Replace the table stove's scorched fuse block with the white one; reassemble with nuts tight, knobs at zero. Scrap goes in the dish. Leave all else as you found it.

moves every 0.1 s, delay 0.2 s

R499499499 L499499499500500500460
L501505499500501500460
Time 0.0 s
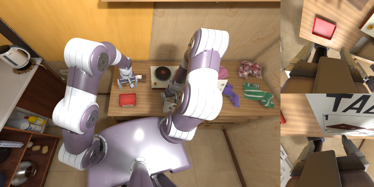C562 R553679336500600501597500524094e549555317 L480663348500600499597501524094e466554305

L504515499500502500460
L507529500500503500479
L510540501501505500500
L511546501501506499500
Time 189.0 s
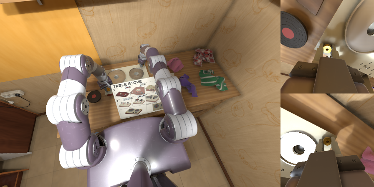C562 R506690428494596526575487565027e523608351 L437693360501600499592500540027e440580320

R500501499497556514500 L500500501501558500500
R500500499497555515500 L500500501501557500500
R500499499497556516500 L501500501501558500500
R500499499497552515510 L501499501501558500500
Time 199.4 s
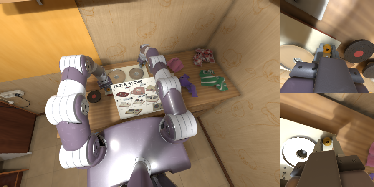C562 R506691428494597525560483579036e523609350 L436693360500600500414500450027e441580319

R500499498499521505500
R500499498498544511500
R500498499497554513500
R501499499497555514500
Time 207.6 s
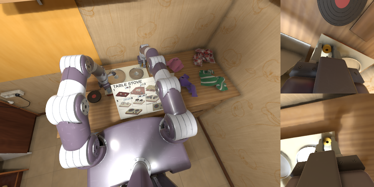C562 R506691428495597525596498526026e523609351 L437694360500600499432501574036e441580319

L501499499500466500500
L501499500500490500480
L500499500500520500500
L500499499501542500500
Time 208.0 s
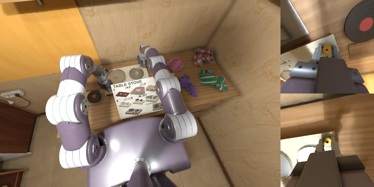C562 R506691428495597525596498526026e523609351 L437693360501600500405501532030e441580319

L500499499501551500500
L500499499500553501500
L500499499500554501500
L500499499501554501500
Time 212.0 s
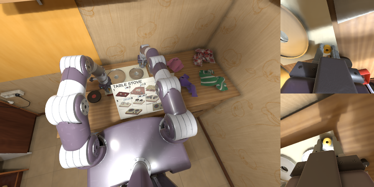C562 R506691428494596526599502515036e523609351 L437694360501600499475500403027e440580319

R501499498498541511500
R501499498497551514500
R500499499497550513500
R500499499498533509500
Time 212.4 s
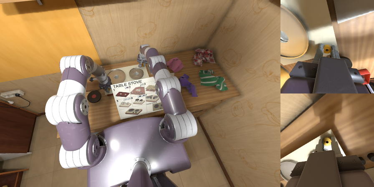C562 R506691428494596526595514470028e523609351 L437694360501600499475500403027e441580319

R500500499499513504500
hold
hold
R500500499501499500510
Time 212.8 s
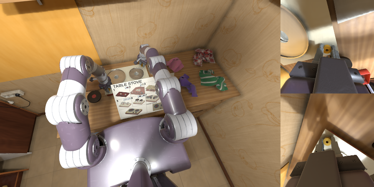C562 R506691428495597525581519444027e523610351 L437694360501600499475500403027e441580319

R500500499501495500509
R500500499501480496500
R500499499502465491500
R500499499503457489500
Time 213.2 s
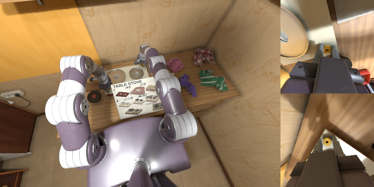C562 R506691428494597525587517454036e523610351 L437694360501600499475500403027e440580319

R500499498503456489500
R501499498503455489500
R500499498503455489500
R500498499503455488500
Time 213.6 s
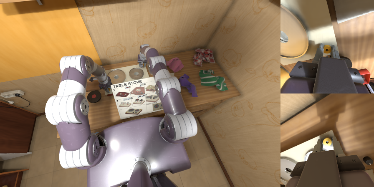C562 R506691428494597525599502516036e523610351 L437694360501600499475500403027e440580319

R500498499503459489500
R500499498502474493500
R500499498501494499480
R500499499499521505500
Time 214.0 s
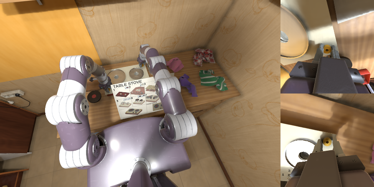C562 R506691428494597525575488565036e523610351 L437694360501600499475500403027e441580319

R500498499498539510500
R501499499498532508500
hold
hold
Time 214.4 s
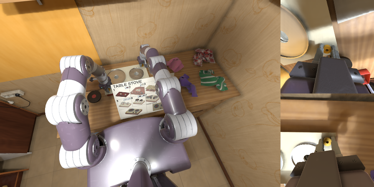C562 R506691428494597525594497534027e523610351 L437694360501600499475500403027e441580319

hold
R500499499500512503500
R500499499499522505500
R501499499499518504500
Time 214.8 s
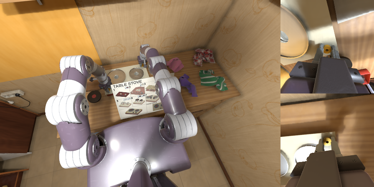C562 R506691428494597525596499527027e523610351 L437694360501600499475500403027e441580319

hold
hold
R500499498500501501517 L500499500500501500517
hold
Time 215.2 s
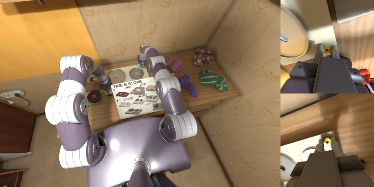C562 R506691429494597525599503513027e523610351 L437694360501600499475500403027e441580319

hold
hold
hold
R500494498 L500494498
R498489497500499499500 L499489498501499500500
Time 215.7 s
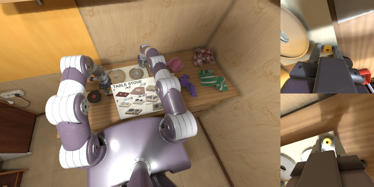C562 R506691428494597525599503512044e523609350 L437694360501600499474500403044e441580319

R492485490500495498500 L494482497501498500500
R484484482499490498500 L487478494502496500500
R474485473499485497500 L475479489503492499500
R466490466498480495516 L464484484504489499516
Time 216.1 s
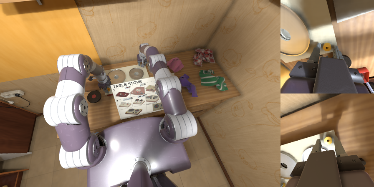C562 R504687426494597525599502517044e521601349 L435689359501600501476501403044e439575316

R462493462498478494500 L457489482505487499500
R461495461498477495500 L453492481505485498500
R461495461498476495500 L452495480505484498500
R461495462498476496500 L453499479505485498500
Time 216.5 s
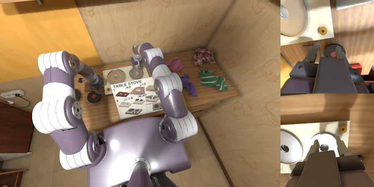C562 R490683413494597522590496544060e512590343 L420683353502600508493508401060e429568309

R462494462497477496500 L454503480505486498500
R462495461497477496500 L456506481505486498500
R461496462498477496500 L466507485503489498500
R461498462498476497500e486499491 L477507489502492499500e482506496
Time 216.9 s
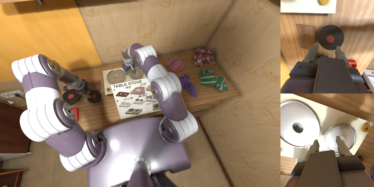C562 R474681397494598517570492571060e503585336 L401683346504599516514515402060e416569302

R462500462497476497500e478501484 L489505494
R462501462497476497500e477503484 L497504497
R462502462498476498500e478505484
R462502462498476499500e478506483
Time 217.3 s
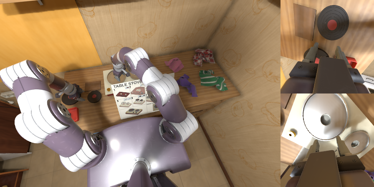C562 R457682382495599512541491591060e494584329 L392686342504598519524517404060e412571301

R462502462498476498500e479508484
R462502462498477498500e478509484
R463502463498477499500
R466503466498479500500
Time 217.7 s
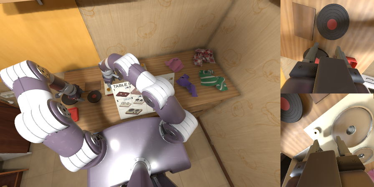C562 R441682366495600508507492599060e485586322 L392686342504598519524517404060e412571301

R473504473498483500500
R482505481498488500500
R491505489499494501500 L501499500
R497504495500498501500
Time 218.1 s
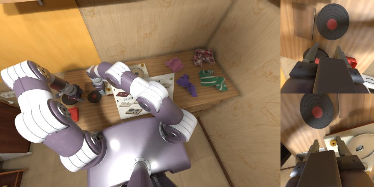C562 R428684354495600504480495598060e478591317 L392687342504598519524517404060e412571301

hold
hold
hold
hold
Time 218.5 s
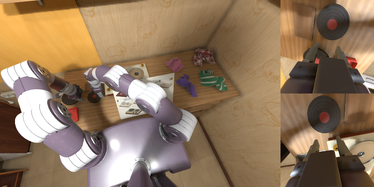C562 R426686352494600503476495597060e478592316 L392687342504598519524517404060e412571301

hold
hold
R502499500
R503499500 L502498499
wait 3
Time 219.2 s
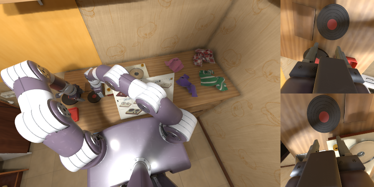C562 R426686352494600503476495597060e478592316 L392687342504598519524517404060e412571301

R499506500 L503506501
R497514501 L505514502
R498522501 L505522502
R499524500 L504525500
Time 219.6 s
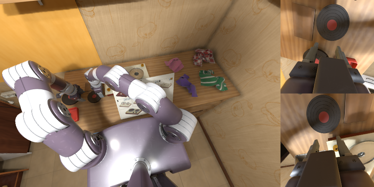C562 R425689352494600503476495597060e477595317 L393689343504598519524517404060e412574303

R497520498 L505519500
R495511498 L507510501
R496504498 L507503500
R497500498 L506500500
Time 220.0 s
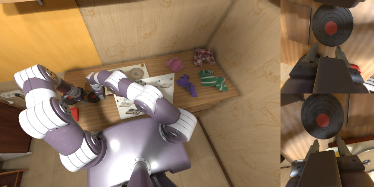C562 R424697352494600503476495597060e476604317 L395698343504598518524517404060e412580305

R498499498
L504499500500500499500
hold
hold
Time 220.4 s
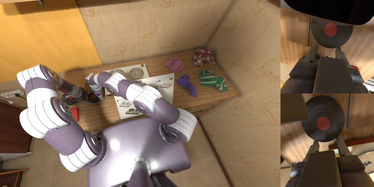C562 R423698352495600504476495597060e475605317 L396698343503598519524518405060e412580305

hold
R497498498 L505499500
R496497498 L506498500
R496494498 L507495501
R497486499 L509487502
R498476500 L511479503
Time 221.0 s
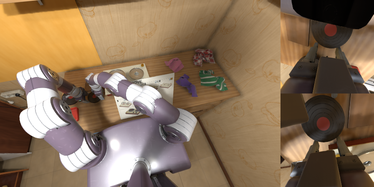C562 R423698352496600504476496597060e475605316 L396697343503598519524518405060e413579305

R502467502 L515471506
R506462505 L518467508
R509461508 L521465511
R512465510 L525468513
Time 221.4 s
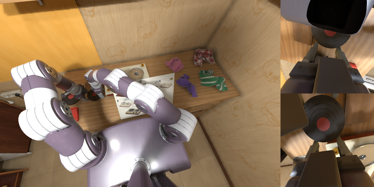C562 R426687354496600504477495597061e478595317 L399687345502598519524518404061e417571304

R516473513 L529477516
R520482515 L533486518
R523489517 L536493520
R525493519 L538496522
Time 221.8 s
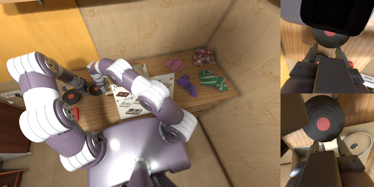C562 R435678360496600504476495597061e483585320 L408678351502598518524517404061e424564304

R526495519 L539497522
R527495519 L540497522
R527495519 L540497523
R526495519 L539498523
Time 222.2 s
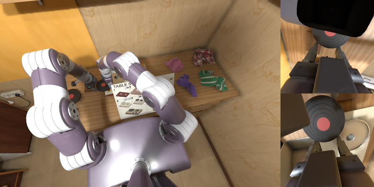C562 R448677369496600504476495597061e490581324 L420677360502598518524517404061e432565309

R526495520 L539498523
R526495520 L540497523
R526496519 L540497522
R527496519 L540497522
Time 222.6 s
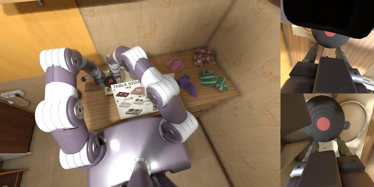C562 R461677377496600504476495597061e497580329 L433677368502598517524516404061e439568313

R526496520 L540497523
R526496520 L540497523
R526496520 L539497523
R526496520 L540497523
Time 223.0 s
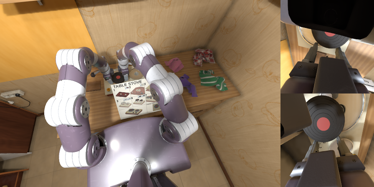C562 R475677386496600504476495597061e505580334 L447677377501599517524516404061e447572317

R526496520 L540497523
R526496519 L539497522
R526496519 L539497522503501497500
R526496519 L539497522
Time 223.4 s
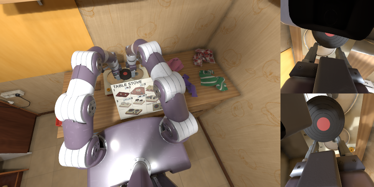C562 R488677395496600504475495597061e512581339 L460677386501599517525516404061e454578321

R526496520 L539496522
R525497519 L538497521
R520500516 L534500518
R514503512 L527504514
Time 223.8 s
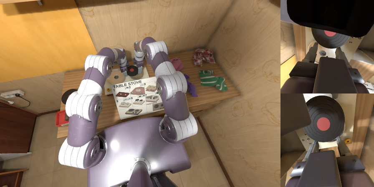C562 R501677404496600504475495597061e519584343 L473677395501598518525517405061e461587324

R505507507 L519508508
R499510502 L512511503
R495507499 L508508501
R493503498 L507505500
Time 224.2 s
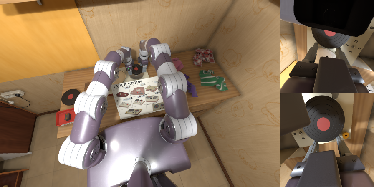C562 R507681408496600504475496597061e522590346 L479681399501598518525517405061e464595326

R493500498
hold
L506497500
hold
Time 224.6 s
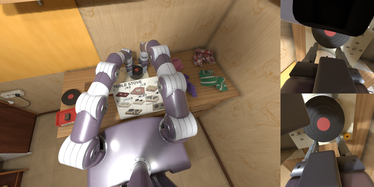C562 R507683408497600504475495597061e523591346 L479683399502598518525517405061e465597327

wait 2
R492496498
R491497498 L507498500
R490497498 L507499501
R489499499 L506501501
R489501499 L505503501
R489502498 L506504501
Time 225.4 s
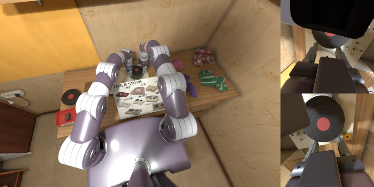C562 R507683408497600504475496597061e522592347 L479684399501598518525517405061e464598327

R490501498 L507503500
R491499498
hold
hold
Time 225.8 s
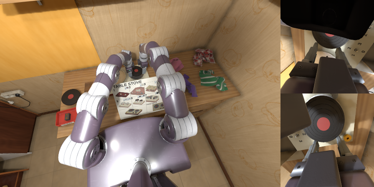C562 R507685408497600504475496597061e522593347 L478686399501598518525517405061e464599327

R491498498 L508499500
R491500498 L508501500
R491504498 L508504500
R491506498 L508507500
R491507498 L508508500
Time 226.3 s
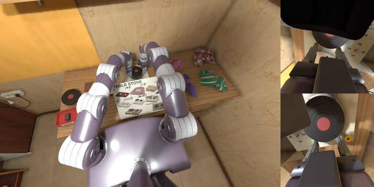C562 R507687408497600504475496597061e522594347 L478687399501598518525517405061e464601327

R490507497 L507508500
R490505497 L507505500
R491506497 L508506500
R491507497
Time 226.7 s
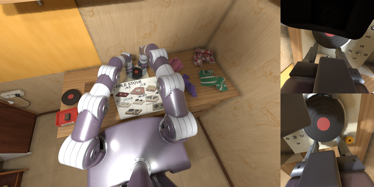C562 R507690409497600504476495597061e522597348 L478690400501598519525518405061e464604328

hold
R490503498 L507502500
R490500498 L507499500
R490498498 L507497500
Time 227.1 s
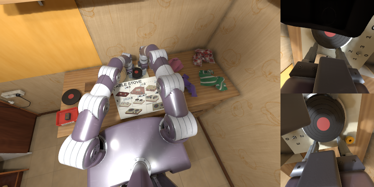C562 R507690410497600504475495597062e522598349 L478691401501598520525519405062e464604329

R490497498 L507496500
hold
hold
R492497498 L505496500
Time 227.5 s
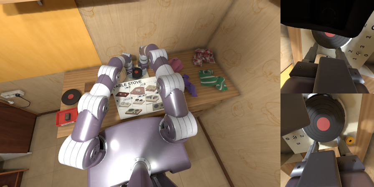C562 R507690408497600504475496597062e521597348 L478691400501598519525518405062e464603328

R495497499 L503495499
R499495500 L499491498
R503493501 L496486497
R504485501 L492478496
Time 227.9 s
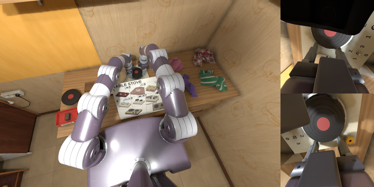C562 R507690408496600503475496597061e522597348 L478690399502598519524518405060e464602327

R502480498 L487476494499500499500
R492479493500500501500 L477479490
R479481486501500501500 L466486484498500500500
R466487478 L456492479498500500500
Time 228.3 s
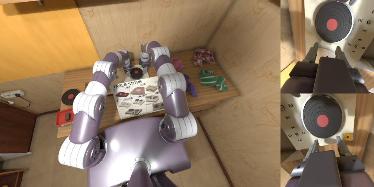C562 R507683408494600504476495597060e523591347 L473682397503598519524517405060e460592326

R458493473501500500508 L450496477498500501504
R455497471501500501500 L448498476497500501500
R454497471502500501500 L449499476497500501500
R454497471 L449499476497500501500
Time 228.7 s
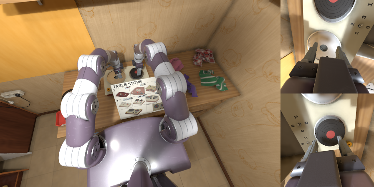C562 R491680399493600506476493597068e515583341 L454680389503599516524515404064e450582323

R454498471501500501500 L449499476497500501500
R455498472502500501500 L449499476497500501500
R455499471502500501500 L449498476497499501500
R455498471 L449499476497499501500
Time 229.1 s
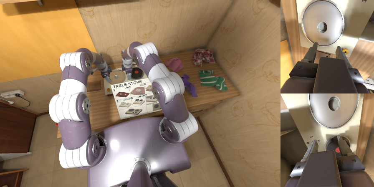C562 R469679386493599510476489597068e504580334 L430680378503599512524511404064e438577320

R455499472501500501500 L450500476497500501500
R457499473502500501500 L450501477497500502500
R461499475 L450503476497500502500
R471499481501500501500 L450504476497500501500
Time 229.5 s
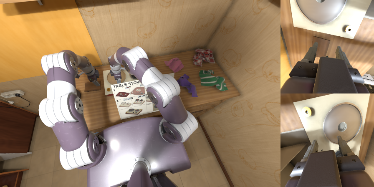C562 R453679376492599511477487596068e494581327 L412680370502600509524508403064e427575316

R482499488 L450504476497500501500
R492499495 L450503477
R498499498500499501500 L450503477498500502500
L451503477497500502500
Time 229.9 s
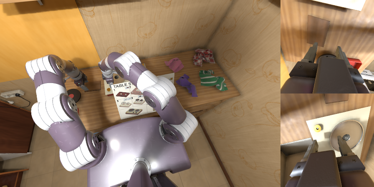C562 R444679370492599512477486596068e489582323 L391682360502600506524505403064e415578312

R502499499 L451503476
L451504476497500501500
L454504478
L464505483498500501500
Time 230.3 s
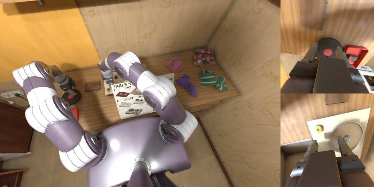C562 R444679370491599512476486596068e489582323 L370684351501600502524502403064e403582307

L475506488
L487505493499500502500
L496503497
hold
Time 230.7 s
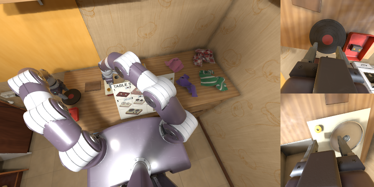C562 R444679370491599512476486596068e490582323 L359686345501600500524500403064e397588305

hold
hold
hold
hold
L501503500
